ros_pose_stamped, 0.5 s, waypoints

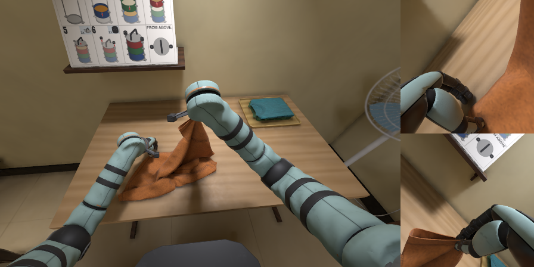R 531 -28 1032, 21 0 -98, 98 0 21, 0, tips 14 33 105, 18 41 105, 4 40 106. L 553 167 798, 0 0 -100, -99 13 0, 33, tips 13 -16 104, 18 -62 105, 4 -62 105. Base. Head -5 42. Camera 133 -7 1383, 66 -7 -75, -9 -100 1
right_pose: {position: {x: 0.5308, y: -0.0280, z: 1.0316}, orientation: {x: 0.704, y: 0.703, z: 0.073, w: 0.075}}
right_gripper: {position: 0.0000}
right_thumb: {thumb_x: 0.0136, thumb_y: 0.0326, thumb_z: 0.1048}
right_index: {index_x: 0.0183, index_y: 0.0408, index_z: 0.1050}
right_middle: {middle_x: 0.0038, middle_y: 0.0397, middle_z: 0.1062}
left_pose: {position: {x: 0.5535, y: 0.1672, z: 0.7982}, orientation: {x: 0.659, y: -0.753, z: 0.001, w: 0.001}}
left_gripper: {position: 0.0334}
left_thumb: {thumb_x: 0.0126, thumb_y: -0.0163, thumb_z: 0.1044}
left_index: {index_x: 0.0178, index_y: -0.0623, index_z: 0.1055}
left_middle: {middle_x: 0.0039, middle_y: -0.0624, middle_z: 0.1053}
base: {forward: 0.0000, left: 0.0000, turn_left: 0.000}
head: {pan: -0.088, tilt: 0.733}

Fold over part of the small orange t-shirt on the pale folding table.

right_pose: {position: {x: 0.5307, y: -0.0281, z: 1.0317}, orientation: {x: 0.704, y: 0.703, z: 0.073, w: 0.075}}
right_thumb: {thumb_x: 0.0138, thumb_y: 0.0451, thumb_z: 0.1003}
right_index: {index_x: 0.0173, index_y: 0.0346, index_z: 0.1025}
right_middle: {middle_x: 0.0041, middle_y: 0.0342, middle_z: 0.1035}
left_pose: {position: {x: 0.5534, y: 0.1672, z: 0.7912}, orientation: {x: 0.658, y: -0.753, z: 0.001, w: 0.001}}
left_gripper: {position: 0.0330}
left_thumb: {thumb_x: 0.0128, thumb_y: -0.0167, thumb_z: 0.1045}
left_index: {index_x: 0.0171, index_y: -0.0625, index_z: 0.1056}
left_middle: {middle_x: 0.0039, middle_y: -0.0624, middle_z: 0.1054}
